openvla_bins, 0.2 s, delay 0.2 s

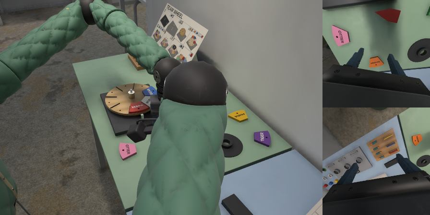R 47 146 503, 1 80 60, -15 -59 79, 110. L 22 67 916, 0 80 60, 100 -3 3, 69. Base. Camera 706, -1 -80 -60

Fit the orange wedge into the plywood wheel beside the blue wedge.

128 128 128 128 128 128 255 133 145 115 129 175 164 161 128 128 128
